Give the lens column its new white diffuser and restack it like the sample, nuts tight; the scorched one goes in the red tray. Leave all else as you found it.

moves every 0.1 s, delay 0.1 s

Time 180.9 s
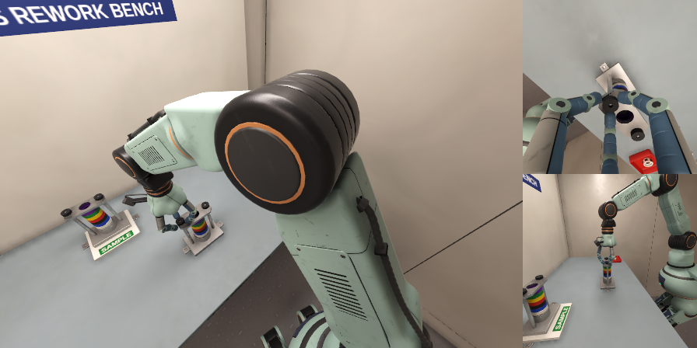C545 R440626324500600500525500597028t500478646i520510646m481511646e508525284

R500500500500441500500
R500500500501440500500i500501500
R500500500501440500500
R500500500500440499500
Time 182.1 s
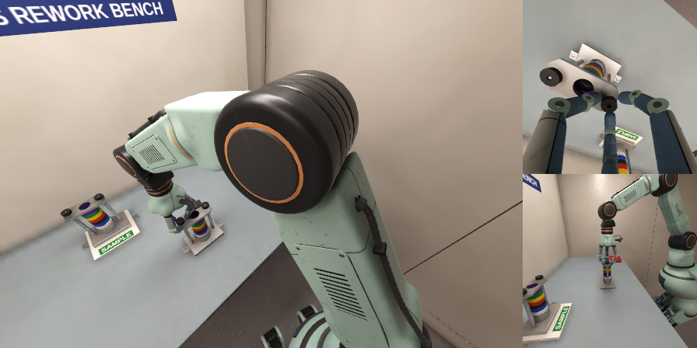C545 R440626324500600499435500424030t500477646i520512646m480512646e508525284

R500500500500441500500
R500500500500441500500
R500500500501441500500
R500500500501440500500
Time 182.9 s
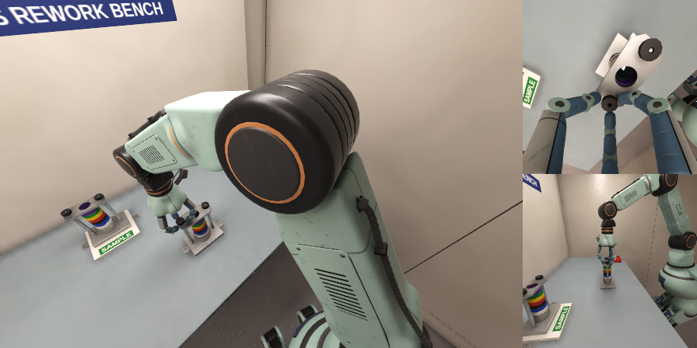C545 R440626324500600500574500433030t500477646i520512646m480512646e508525284

R500500500
hold
Rt500504500i496498500m503498500
hold
R500500501500501500500t500504500i496497500m503498500
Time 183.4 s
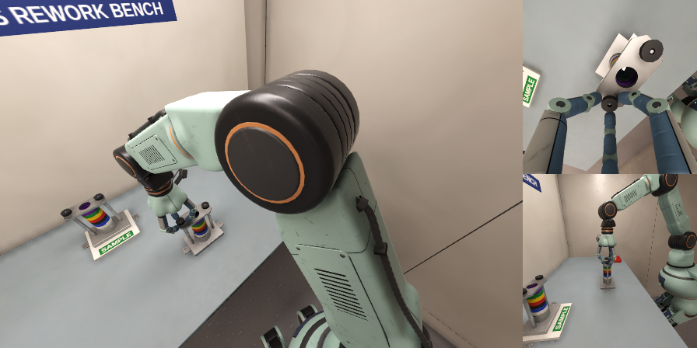C545 R440626324500600500574500433026t500479646i518511647m481511646e508525284

R500500501500502500500t500504500i496497500m503498500
R500500500500506500500t500499500i498499500m503498500
R500500500500526500500t500501500m500499500
R500500500500548500500t500505498i493496496m506496497
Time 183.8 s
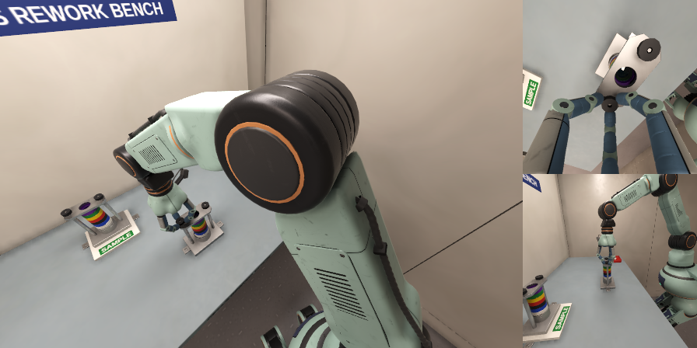C545 R440626324500600500567500426022t500480647i516509647m484510647e508525284

R500500500499557500500t500511496i486493493m511493494
R500500500499559500500t500513494i483491490m515490491
R500500500500560500500
R500500500500559500500i484491491
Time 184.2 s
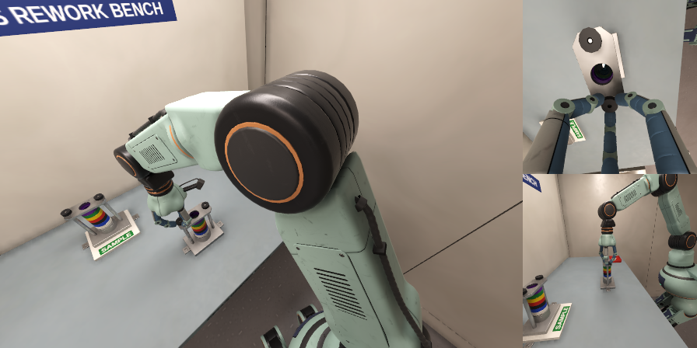C545 R440626324500600499489499401019t500482646i515508646m485509646e508526284

R500499500500559501500
R500499500499560501500
R500500500499560500500
R500500501499560500500
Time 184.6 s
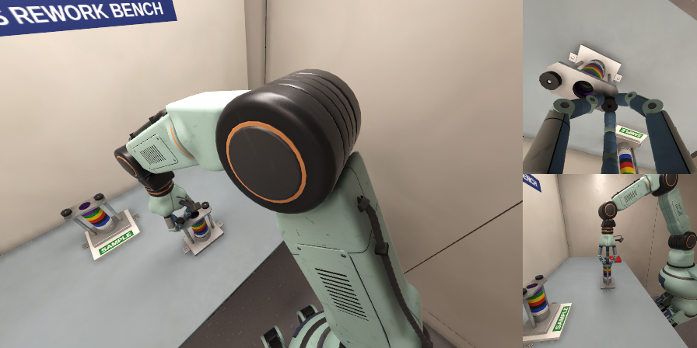C545 R440626324500600500410500457019t500483646i515508646m485509646e508525284

R500499501500559500500
R500499500500560500500
R500500500500559501500
R500500501499560501500
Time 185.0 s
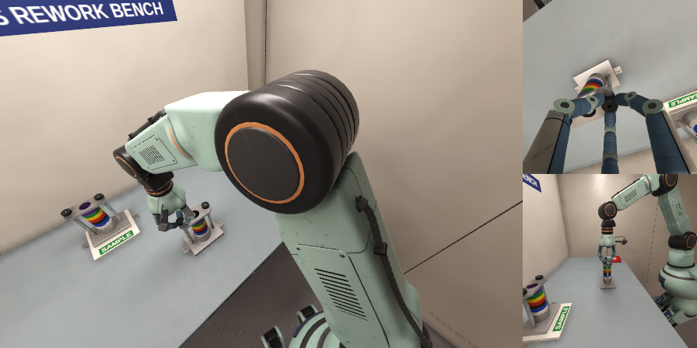C545 R440626324500600500409500542019t500482646i515508646m485509646e508525284

R500499500499561501500
R500500500500560500500
R500500500500560500500
R500499500499559500500
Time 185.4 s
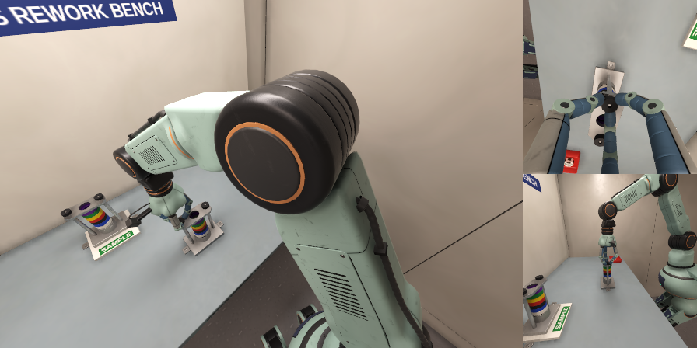C545 R440626324500600501477499597019t500483646i515508646m485509646e508525284

R501499500499560501500
R501500500500560501500i484492491m514490492
R500500500500560500500
R500499500500560500500
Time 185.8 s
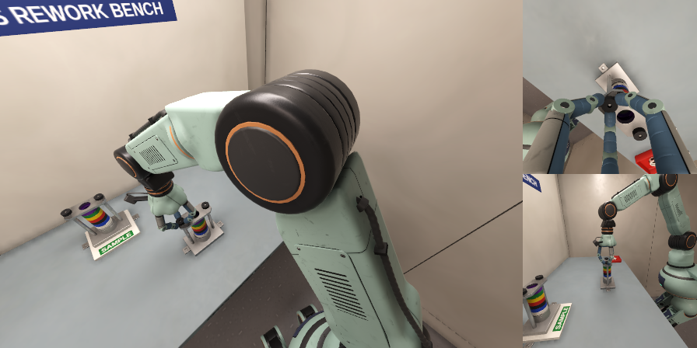C545 R440626324500600500552500585019t500482646i515508646m485509646e508525284

R500499500500560500500
R500500500500560501500
R500500500500559501500
R500499500499555500500
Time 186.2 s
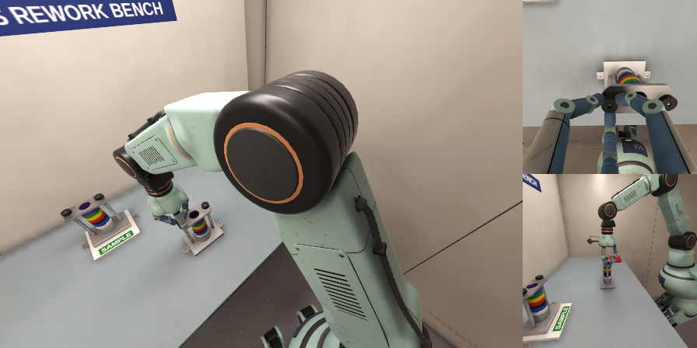C545 R440626324500600500599500512019t500483646i515509646m485509646e507526284

R500499500499535500500
R500500500500512500500
Rt500510495i487493493m511491493
Rt500508496i490495495m509493495
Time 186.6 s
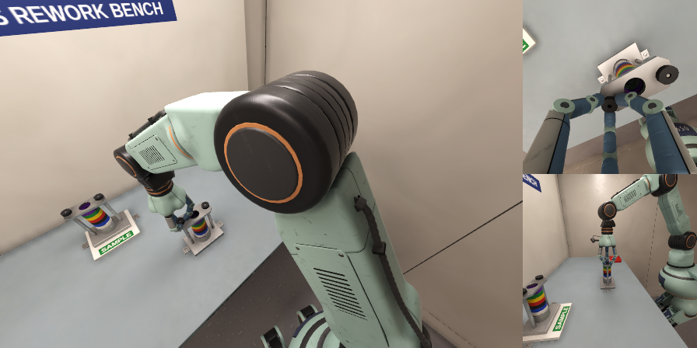C545 R440626324500600500595500470019t500482646i515509646m484509646e507526285

Rt500506497i492496496m507495496
R500499499500499500500t500502499i497499499m503498499
R500499499500494500500t500499500i501500500m500501500
R500499500500473500500t500497500i502501500m498502500
R500499500501452500500t500497500i503501500m497502500
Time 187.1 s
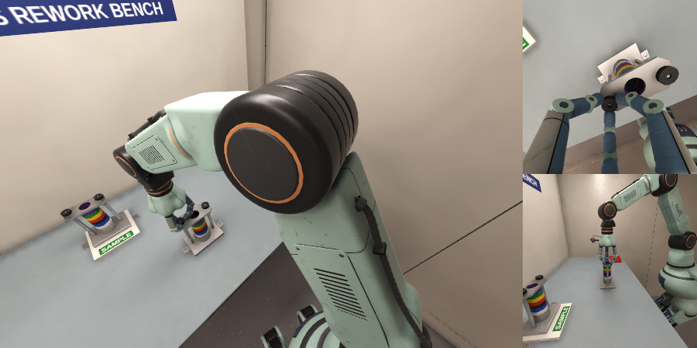C545 R440626324500600500598500479022t500481646i516510647m483509646e507525284

R500500500501443500500
R500500500500441499500m499500500
R500501500500441499500t500499500i502501500m499500500
R500500500500441500500
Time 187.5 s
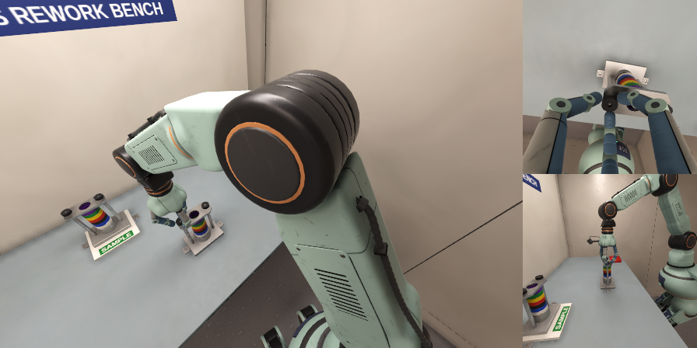C545 R440626324500600500586499551027t500478646i518510647m481511646e507525284

R500500500500440500500m499501500
R500500500500440500500
R500500500501440500500
R500500500501440500500
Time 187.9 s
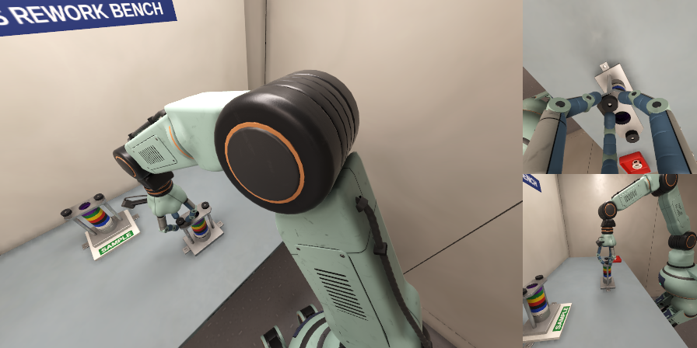C545 R440626324500600500515500599029t500477646i520511647m480511646e508525284

R500500500500441499500
R500500500500440499500
R500500500500440500500
R500500500500440500500
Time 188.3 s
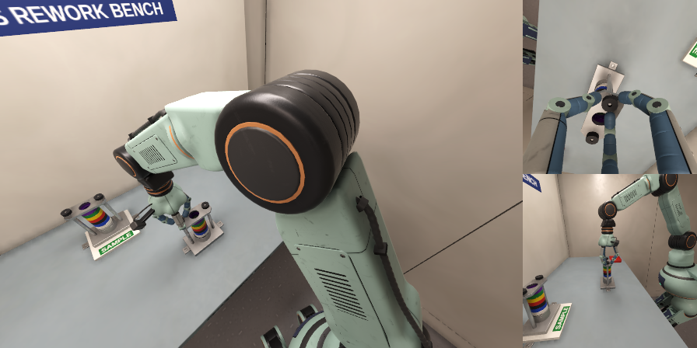C545 R440626324500600500424500565030t500477646i520511647m480512646e508525284

R500500500501440499500
R500500500501441500500
R500500500500440500500
R500500500500440499500
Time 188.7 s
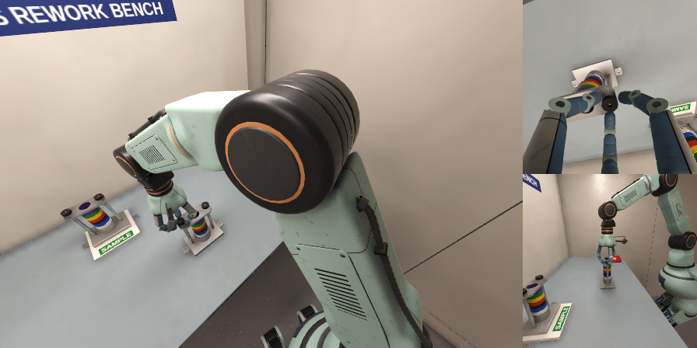C545 R440626324499600500400499492030t500477646i520511647m480512646e508525284

R500500500501440499500
R500500500501441500500
R500500500500441500500
R500500500500439500500
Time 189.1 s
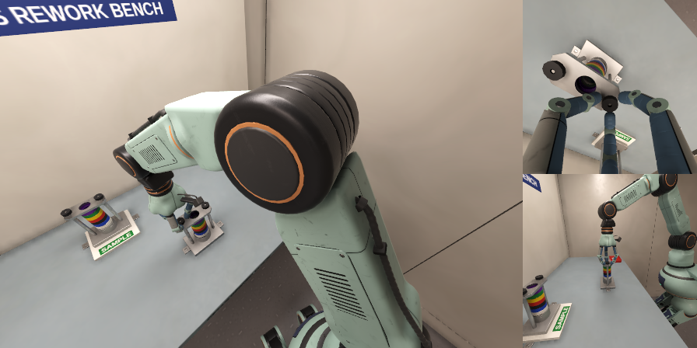C545 R440626324500600500443500418030t500477646i520511647m480512646e508525284

R500500500501440500500
R500500500501440500500
R500500500500441500500
R500500500500445500500
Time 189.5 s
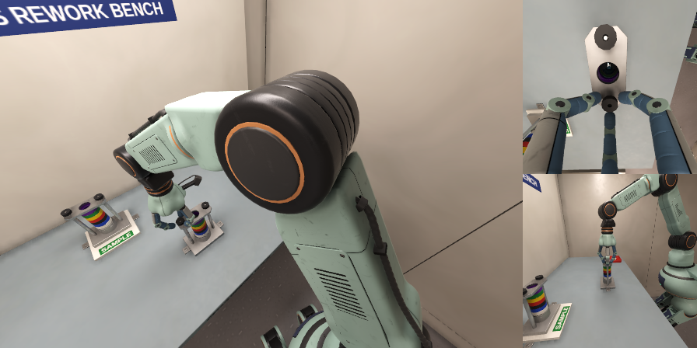C545 R440626324500600500530500405030t500477646i520511647m480512646e508525284

R500500500501465500500
R500500500501487500500
hold
hold
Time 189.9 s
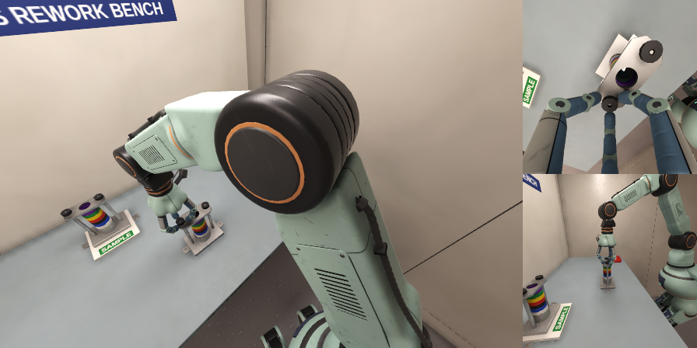C545 R440626324500600500574500433030t500477646i520511647m480512646e508525284

Rt500504500i496498500m503498500
R500500500500501500500
R500500500500502500500t500504500i496498500m504498500
R500500500500506500500t500504500i495497500m504498500
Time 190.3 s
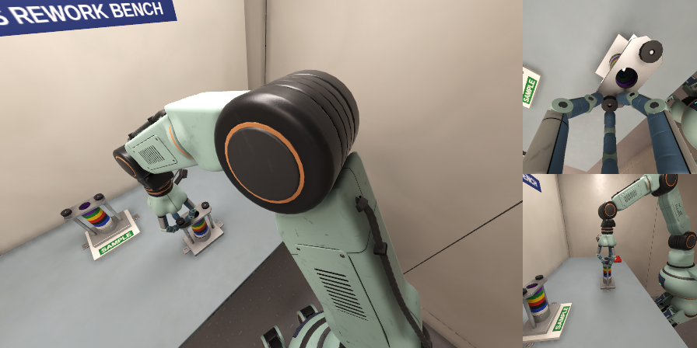C545 R440626324500600500573500432023t500481646i517510647m483510646e508525284

R500500500499526500500t500499500i498499500m504498500
R500500500499547500500t500502499i496498498m503498499
R500500500500557500500t500508496i489495494m508494495
R500500500500560500500t500513494i484492491m514490491
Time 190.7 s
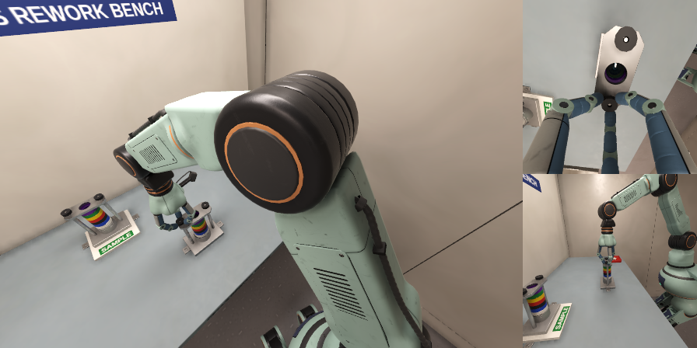C545 R440626324500600500523500403020t500482646i516508647m484510647e507525284

R499500500500560500500t500513494i483492491m515490491
R500500500499559501500m514490492
R500499500499560501500
R500499500500560500500
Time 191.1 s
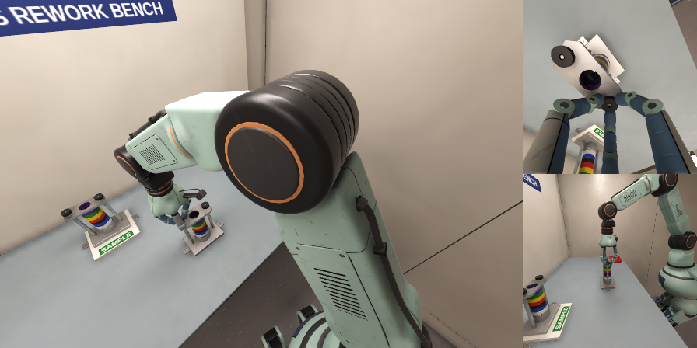C545 R440626324500600499438499421019t500483646i515508646m485509646e508525284

R500500500500560500500
R500500500499560500500
R500499500499560501500
R500499500500560500500
